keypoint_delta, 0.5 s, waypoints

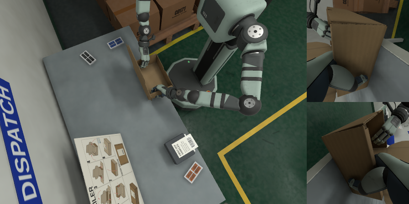R -46 952 556, -38 91 -15, 38 0 -93, 11, tips 13 31 103, 18 54 104, 4 55 104, -10 56 102. L 40 954 347, -53 81 -25, 44 1 -90, 3, tips 15 -33 103, 19 -48 104, 4 -49 103, -10 -50 102. Base. Camera 977, 3 95 31, 100 -3 0

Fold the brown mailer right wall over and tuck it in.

R517523504464476474456476495t500509497i500496499m500498499r500498500 L502512500496500504500500496t504467479i497519490m500507497r501503499 B500500500
